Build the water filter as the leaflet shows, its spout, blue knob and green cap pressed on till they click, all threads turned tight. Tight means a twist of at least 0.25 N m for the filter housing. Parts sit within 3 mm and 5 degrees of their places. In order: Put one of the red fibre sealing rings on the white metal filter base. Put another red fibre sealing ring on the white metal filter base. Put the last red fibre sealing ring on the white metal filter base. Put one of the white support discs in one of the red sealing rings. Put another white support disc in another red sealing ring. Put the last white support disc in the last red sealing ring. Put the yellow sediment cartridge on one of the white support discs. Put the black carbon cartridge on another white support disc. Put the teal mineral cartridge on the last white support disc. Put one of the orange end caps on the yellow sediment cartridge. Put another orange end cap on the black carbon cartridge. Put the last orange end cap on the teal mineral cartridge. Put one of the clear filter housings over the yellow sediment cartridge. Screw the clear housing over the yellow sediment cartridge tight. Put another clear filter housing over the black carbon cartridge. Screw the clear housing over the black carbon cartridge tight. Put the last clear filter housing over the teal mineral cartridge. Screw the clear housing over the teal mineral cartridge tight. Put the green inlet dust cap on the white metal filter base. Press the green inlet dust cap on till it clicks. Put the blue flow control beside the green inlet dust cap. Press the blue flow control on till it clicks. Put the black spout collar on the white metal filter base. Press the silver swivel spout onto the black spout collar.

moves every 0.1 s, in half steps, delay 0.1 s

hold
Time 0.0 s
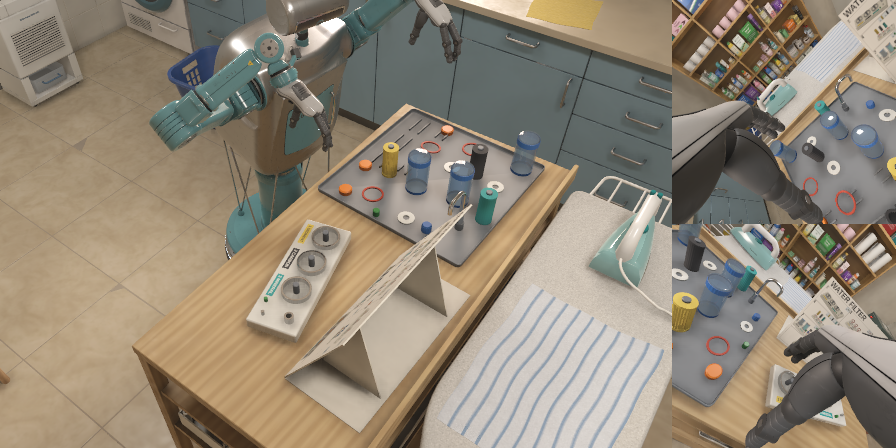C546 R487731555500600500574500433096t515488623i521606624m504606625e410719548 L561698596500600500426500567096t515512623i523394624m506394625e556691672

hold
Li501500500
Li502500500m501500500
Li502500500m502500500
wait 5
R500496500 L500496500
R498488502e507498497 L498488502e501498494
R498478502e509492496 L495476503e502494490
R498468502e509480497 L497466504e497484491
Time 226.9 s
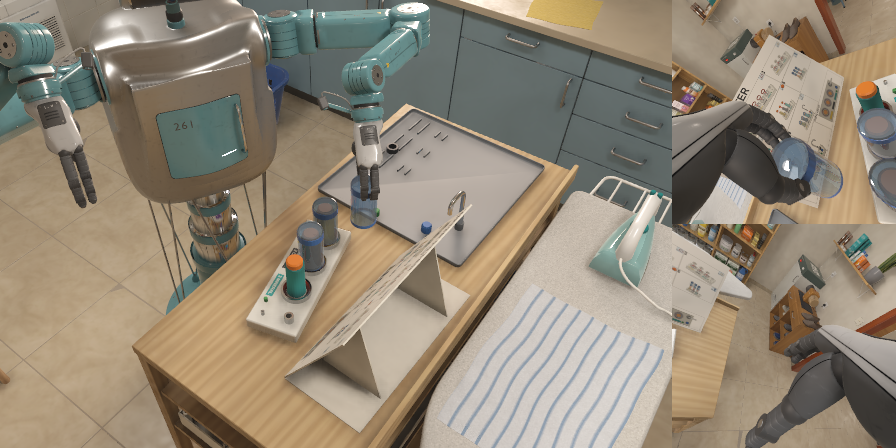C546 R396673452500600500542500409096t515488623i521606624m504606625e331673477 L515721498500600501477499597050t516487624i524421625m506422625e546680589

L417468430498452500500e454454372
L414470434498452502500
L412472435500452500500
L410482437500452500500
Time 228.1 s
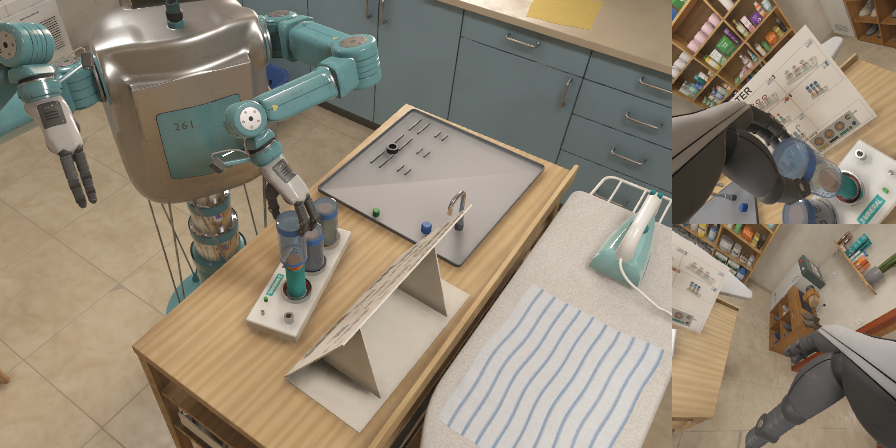C546 R396673452500600500542500409096t515488623i521606624m504606625e331673477 L480720471500600501418500557050t516487624i524421625m506422625e513670535

L502510498
L502520500
L500530500
L500548500
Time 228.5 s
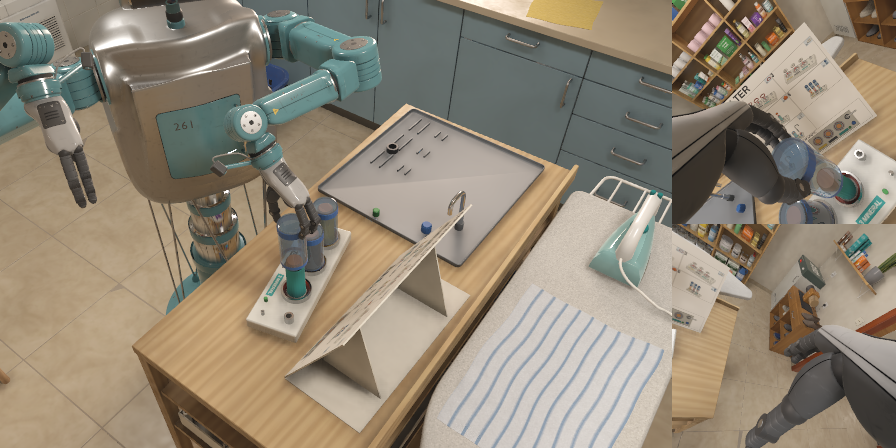C546 R396673452500600500542500409096t515488623i521606624m504606625e331673477 L480723471500600500418500557050t516487624i524421625m506422625e513671535

L500562500
L500570500e501534494
L500568500e501528496
L500558500
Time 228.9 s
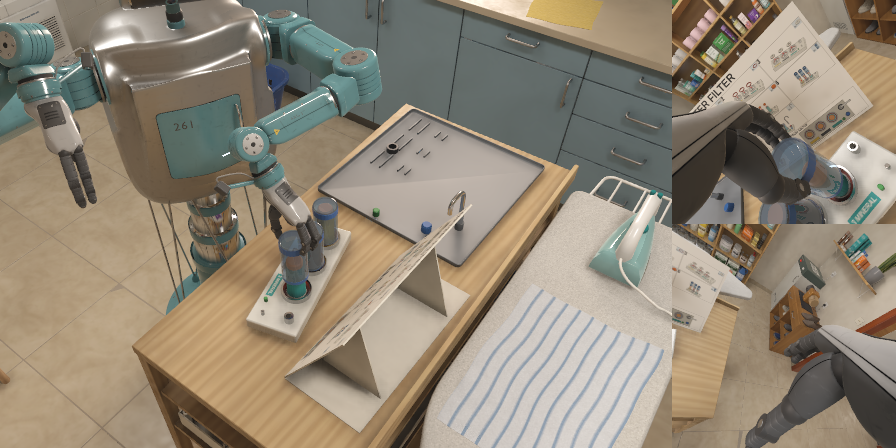C546 R396673452500600500542500409096t515488623i521606624m504606625e331673477 L480736471500600500418500557050t516487624i524421625m506422625e514678534

L500544500
L500530500
L500520500
L500512500
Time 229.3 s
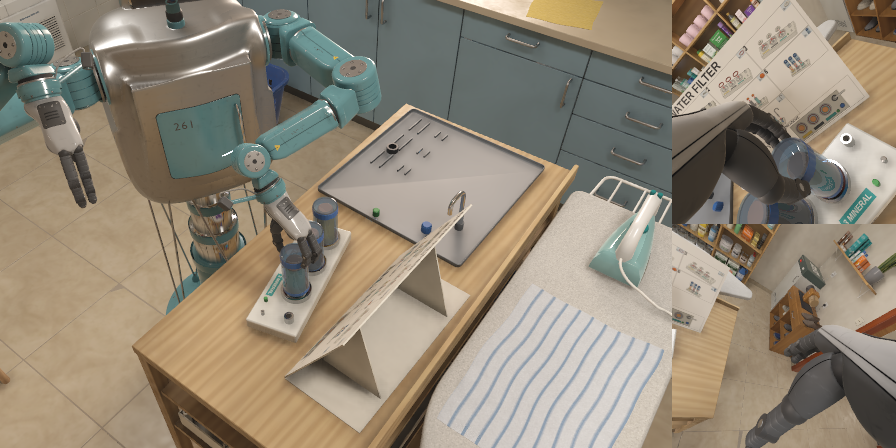C546 R396673452500600500542500409096t515488623i521606624m504606625e331673477 L480745471500600500418500557050t516487624i524421625m506422625e513683533

L500508500t501475495m501512497
L500504500
hold
hold
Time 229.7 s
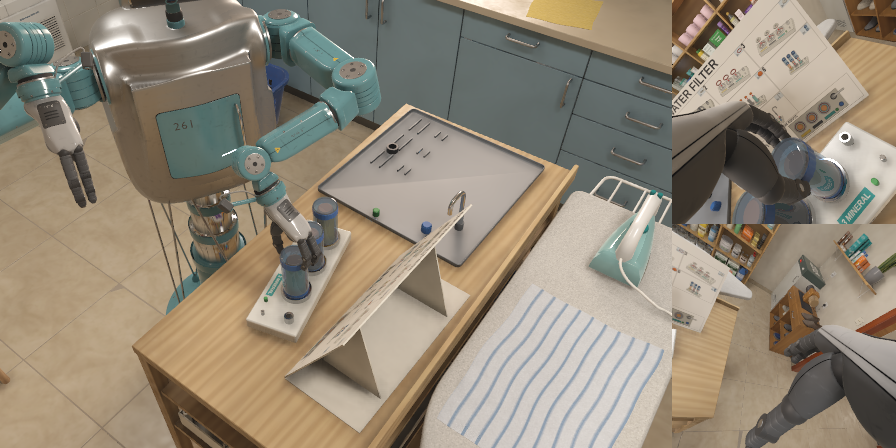C546 R395673452500600500542500409096t515488623i521606624m504606625e331673477 L480746471500600500418500557050t515487624i524422625m507422625e513684533

L500502500500516500500t500477496i498512498m500511497
L500502500500538502500t500478497i498511499m500510498
L500504500500570502500t501479497e546492537
L500504500500596500500t501480497
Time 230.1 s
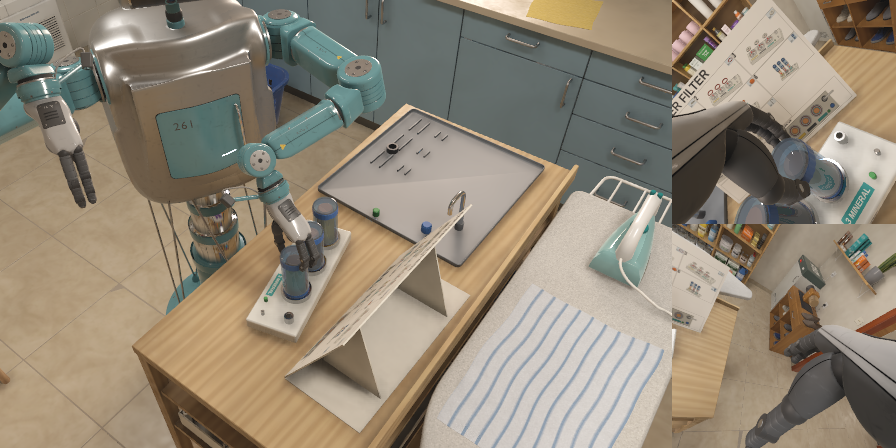C546 R395673452500600500542500409096t515488623i521606624m504606625e331673477 L480746471499600499429500571051t515487624i523422625m507422625e516683535

L500504502500610500500i499510499m500509498
L500504502500612500500t501481497e554498559
L500504502502602500500e535484543
L500504502502588500500
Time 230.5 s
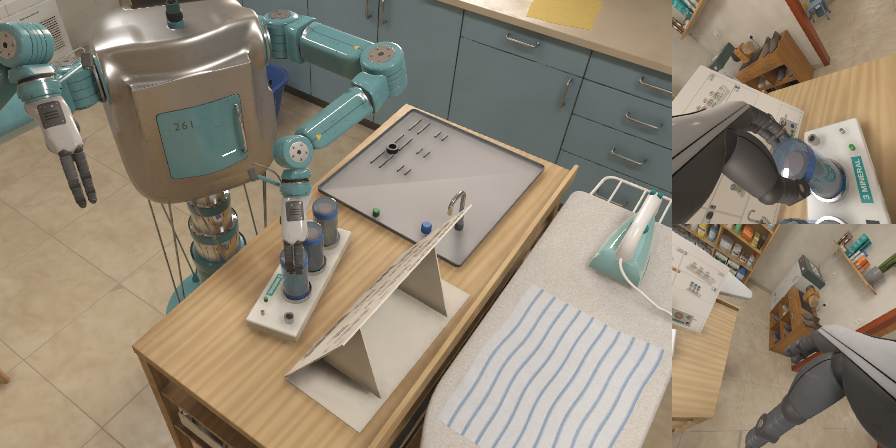C546 R396673452500600500542500409096t515488623i521606624m504606625e331673477 L480746471500600500498500600051t515487624i523421625m507422625e528682546

L500504502500580500500
L502504502500576502500
L502504500500574502500
L500504500500576500500e494558489
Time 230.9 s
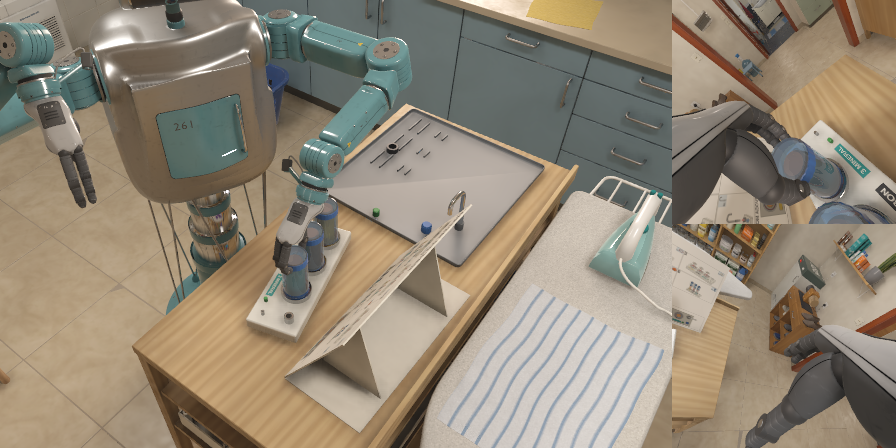C546 R395673452500600500542500409096t515488623i521606624m504606625e331673477 L480746471500600500552500585051t515487624i523421625m507421625e531682550

L500502500500584498500e480580476
L502504500502594500500
L502504500502604500500
L502504500500610500500
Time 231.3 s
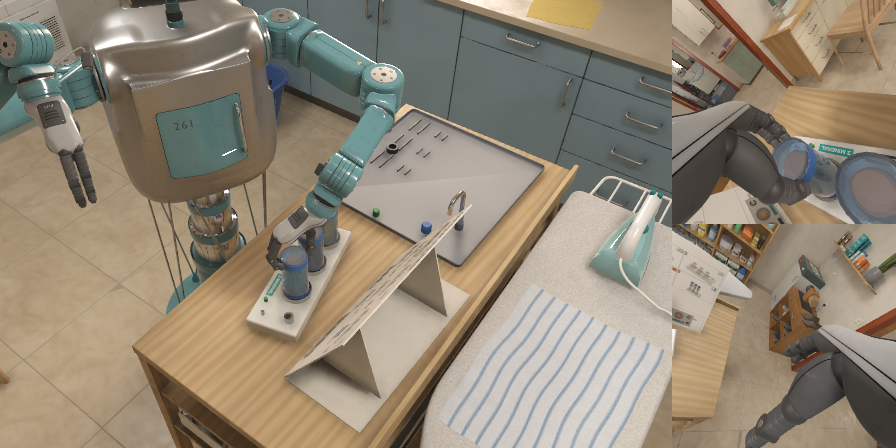C546 R395673452500600500542500409096t515488623i521606624m504606625e331673477 L480746471500600500592500539051t516487624i523421626m507421625e527695546

L500504500500606500500
L500504500502596500500e390486423
L500504500500578498500
L500502500500544498500
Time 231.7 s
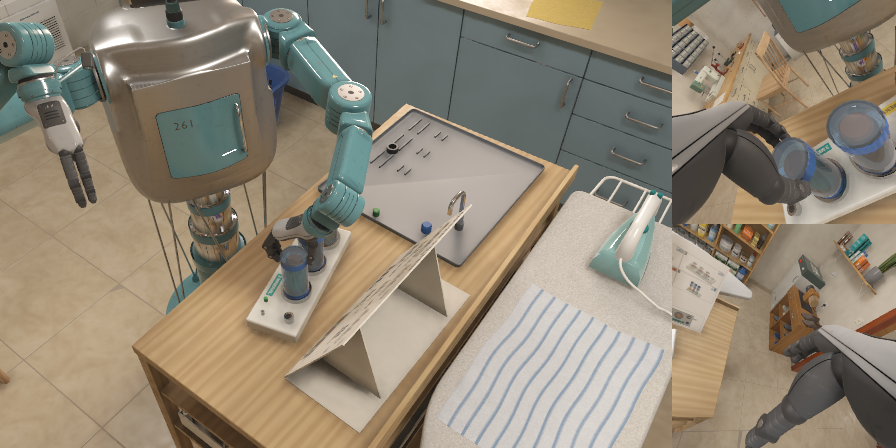C546 R396673452500600500542500409096t515488623i521606624m504606625e331673477 L480746471499600501595501468051t516487624i523421626m507422625e509696530

hold
hold
hold
L500502500500498500500t500485499i499509499m500508499
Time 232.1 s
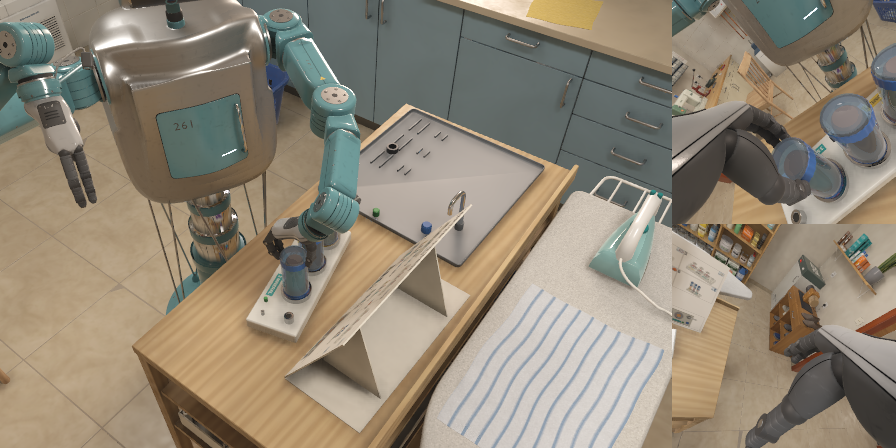C546 R396673452500600500542500409096t515488623i521606624m504606625e331673477 L480746471500600501590500457051t516487624i523421626m507422625e501694526

L500500500500494500500t500494500i500504500m500503500
L500500500500490500500t500501500i500499500m500499500
L502502498500480500500
L502502498500450500500t501501500i500498500m500498500
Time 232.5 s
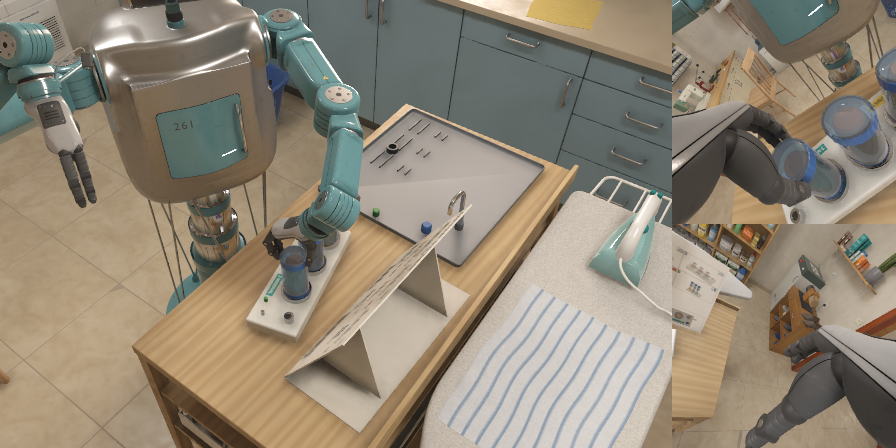C546 R395673452500600500542500409096t515488623i521606624m504606625e331673477 L480746471500600501593500462054t515489624i524420626m507420626e503695527

L502502500500416500500t501502500i500498500m500498500e604504566
L502500502500398500500t501504500i500495500m500495500
L500498502500394500500t500504500i500494500m500495500
L498498500500398502500t499502500i500496500
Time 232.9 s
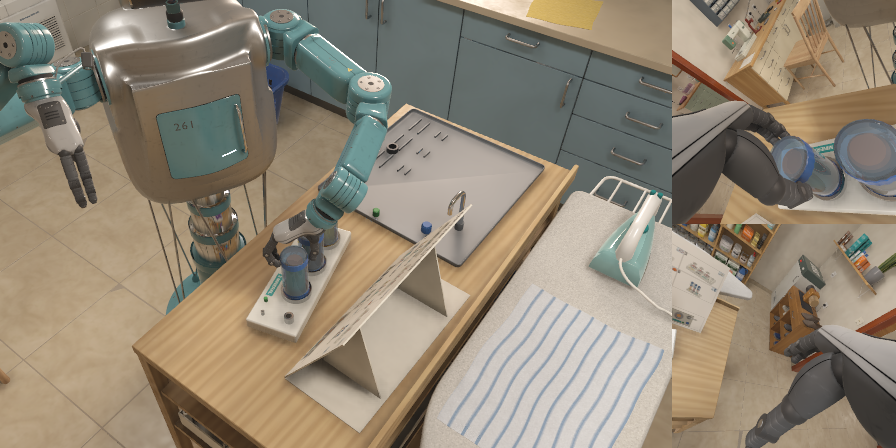C546 R396673452500600500542500409096t515488623i521606624m504606625e331673477 L480747471501600501598499520060t516492624i524416626m507416626e520695538

L498498500498404502500e551458556
L500498500498412502500
L500498502500422502500
L498500500500426502500e504450509
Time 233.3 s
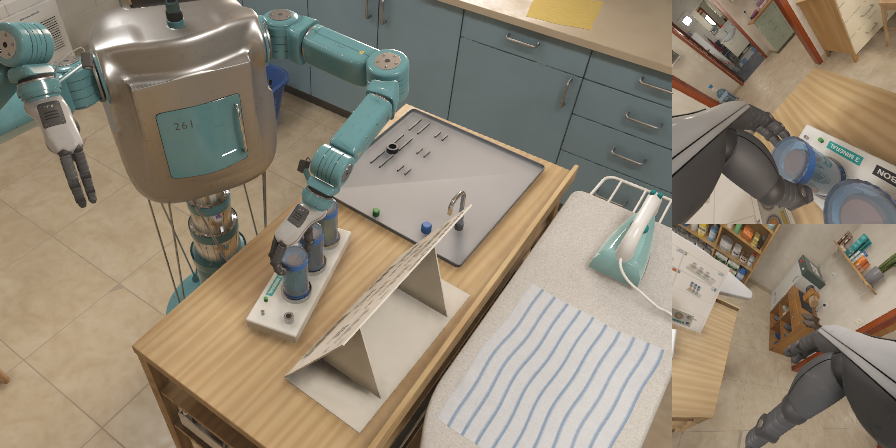C546 R396673452500600500542500409096t515488623i521606624m504606625e331673477 L480747471501600500564499577064t515493624i524413626m507414626e531688549

L498500500500424502500
L498500500500422502500
L500500500500418500500e482490478
L500500498500410500500
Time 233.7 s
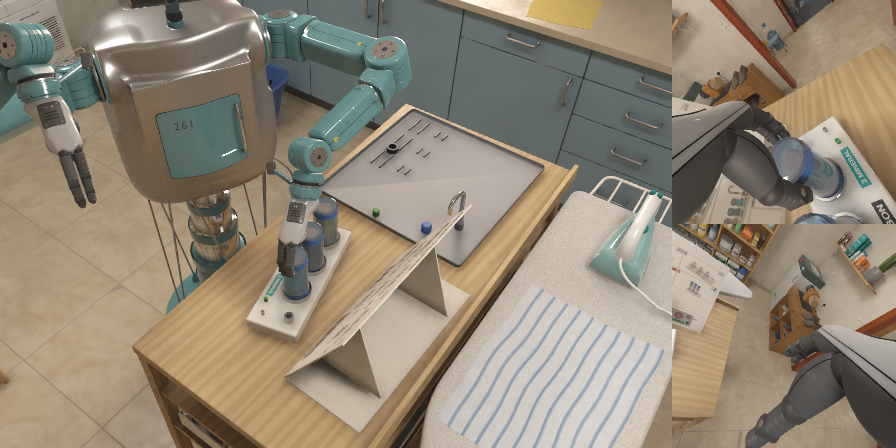C546 R395673452500600500542500409096t515488623i521606624m504606625e331673477 L480747471500600501515499599064t515493624i524413626m507414626e531681550

L500500498498400500500e460498454
L500500498498394500500
L500498498500392500500e436506440
L500500500500392500500
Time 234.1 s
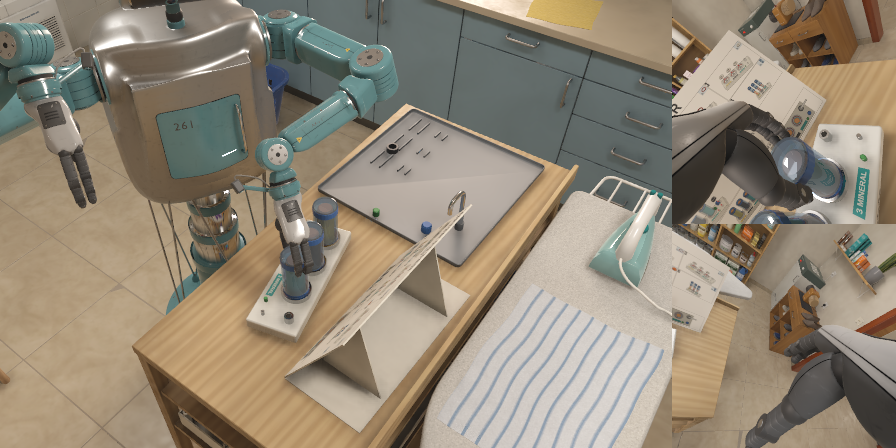C546 R395673452500600500542500409096t515488623i521606624m504606625e331673477 L480747471500600499446500584064t515493624i524413626m507414626e523681541

L498500500500394500500e423514443
L498502500502394500500
L498502500502394500500e419522455
L498502502500394500500e421514463
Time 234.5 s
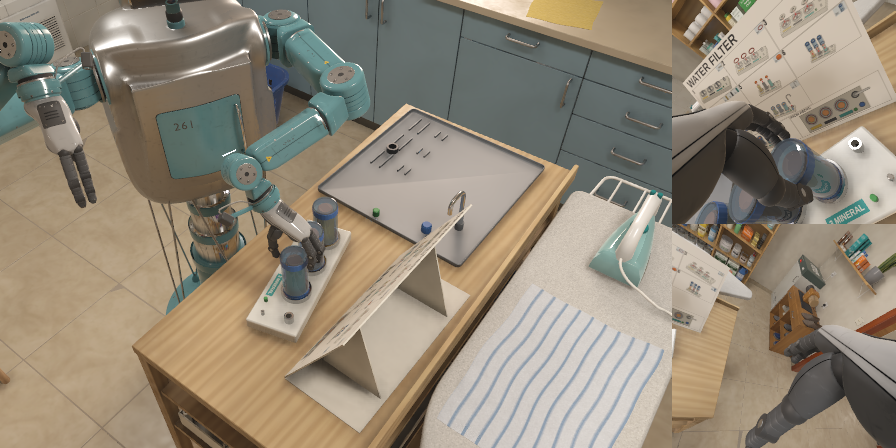C546 R395673452500600500542500409096t515488623i521606624m504606625e331673477 L480747471499600499403500523064t515493624i524413626m507414626e507684529

L500500502500394498500
L500500500500396498500
L500502500500406500500e426512481
L500500500500442500500
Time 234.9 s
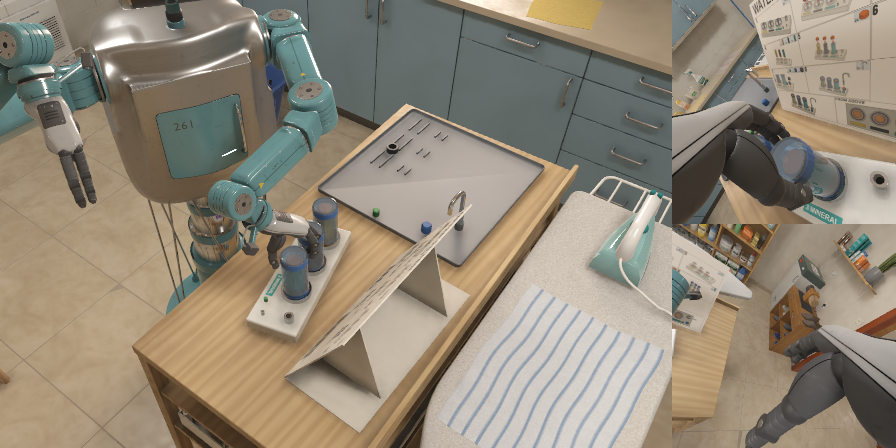C546 R395673452500600500542500409096t515488623i521606624m504606625e331673477 L480747471500600500414500449064t515493624i524413626m507414626e491689522

hold
hold
hold
L502502500500500500500
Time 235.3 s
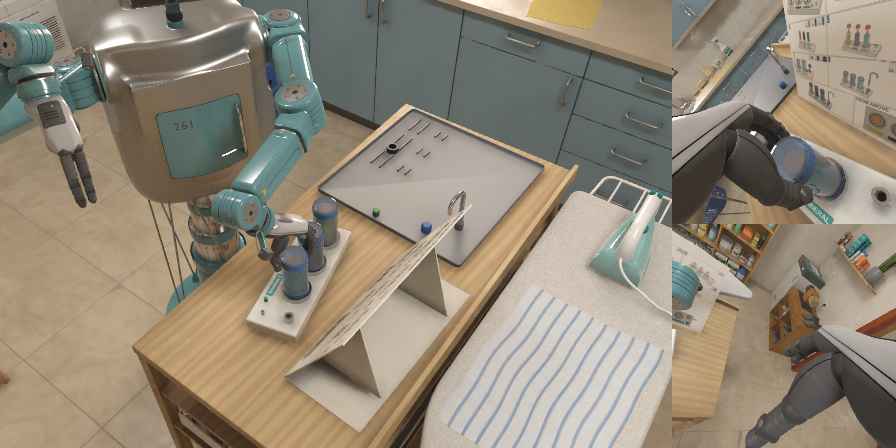C546 R396673452500600500542500409096t515488623i521606624m504606625e331673477 L480747471500600500424500435064t515493624i524413626m507414626e484688521

L500500500
L500500500t500496500i500502500m499504500
L500502500500504500500t500490500i500508500m499509500
L500506500500508500500t500488500i500511500m500511500
L500504500500510500500t500495500i500510500m500505500
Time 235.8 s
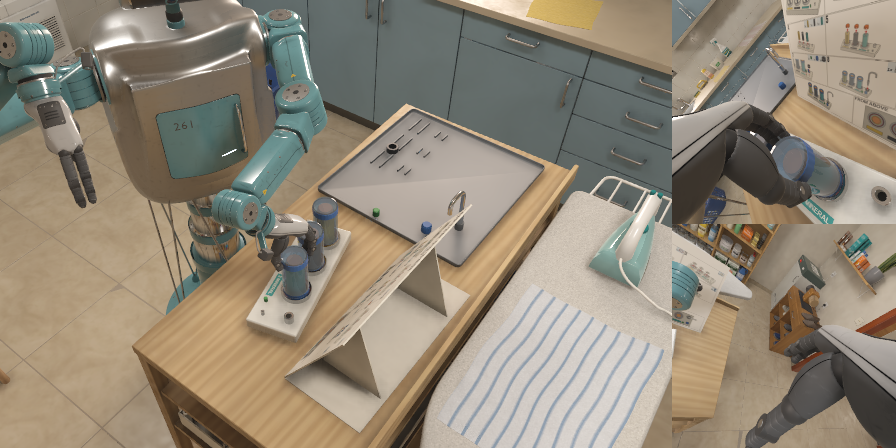C546 R395673452500600500542500409096t515488623i521606624m504606625e331673477 L480747471500600500423500437054t515488624i524418626m506419626e485689521

L500502500500522500500i500500499m500502499
L500502498500554500500t500490499i499502499m500504498
L500502498500586500500t501483498i499506499m500508498
L500500498500602502500t501483497i499508499m500509498
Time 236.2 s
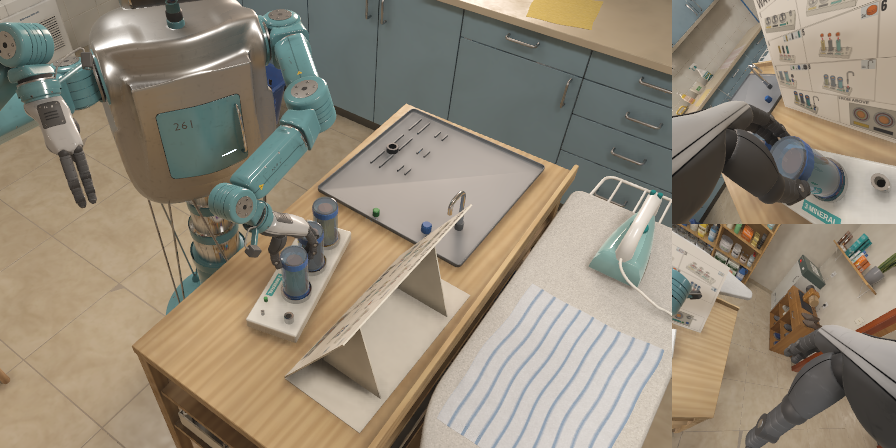C546 R395673452500600500542500409096t515488623i521606624m504606625e331673477 L480747471501600500408501460052t515486624i524419625m506420625e489687522

L502500500500606502500t501483497i500509499m500510498e574464530
L500500500500606500500
L500500498500604500500
L500500498500604500500
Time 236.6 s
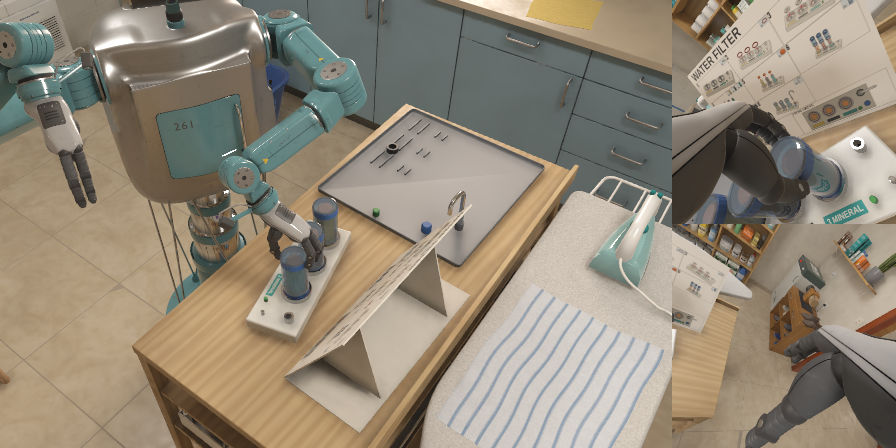C546 R395673452500600500542500409096t515488623i521606624m504606625e331673477 L480747471500600500406500535051t515486624i524420625m506421625e505680528

L500500498500606500500
L500500500500606502500
L500500500500604502500e566496561
L500500500500604500500
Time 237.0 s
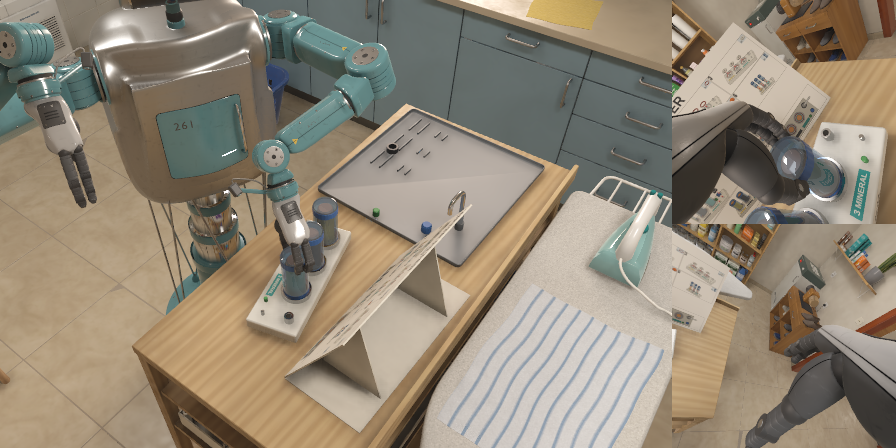C546 R396673452500600500542500409096t515488623i521606624m504606625e331673477 L480748471500600500457500590051t515486624i524420625m506421625e521679539

L498500500500602500500
L498500500502590502500
L500500500502578502500
L498498500500572500500
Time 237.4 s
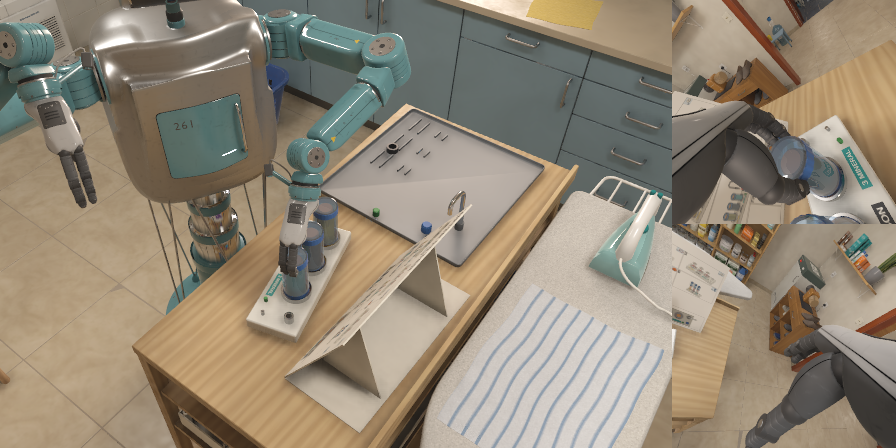C546 R396673452500600500542500409096t515488623i521606624m504606625e331673477 L480748471499600501524499597051t515486624i524420625m506421625e529678549

L498498500498570500500
L498498500498570500500
L498498500500574500500e494572489
L498498500500586500500
